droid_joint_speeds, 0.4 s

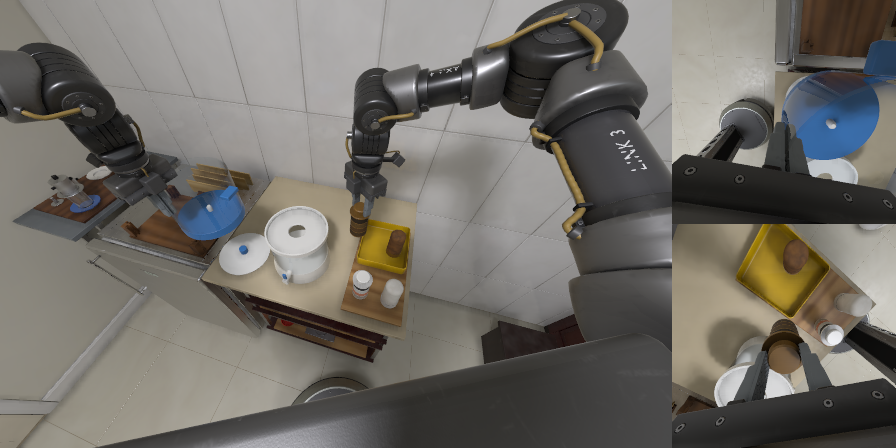R joints 110 17 -118 95 -67 17 -127, 550 -156 280, 0 0 -100, -92 -40 0, 39. L joints 118 33 -126 89 -70 24 16, 575 326 327, 0 0 -100, 81 -59 0, 2. Torso joints 915. Base. Head -10 50. Camera 127 -12 732, 63 -11 -77, -17 -99 0

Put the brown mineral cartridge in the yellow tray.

[-0.31, 0.22, -0.20, -0.11, 0.21, -0.28, -0.31, 0.74, 0.00, 0.01, 0.00, 0.01, 0.00, 0.00, 0.00, 1.00, 0.000, 0.000, 0.000, 0.000, 0.00, 0.00]
